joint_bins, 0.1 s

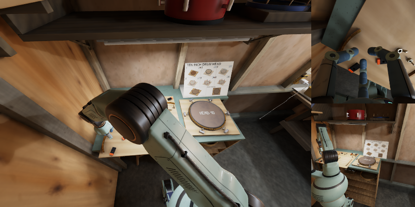R joints -52 44 82 -10 45 145, 354 477 72, 5 4 -100, 7 -100 -4, 25, tips 0 -20 147, 18 10 147, -17 10 147. Torso joints 281. Base. Head -5 50. Camera 49 203 707, 64 -6 -77, -9 -100 0

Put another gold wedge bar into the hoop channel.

125 133 121 127 130 142 43 128 128 128 128 128 128 128 128 128 128 128 128 128 128 128
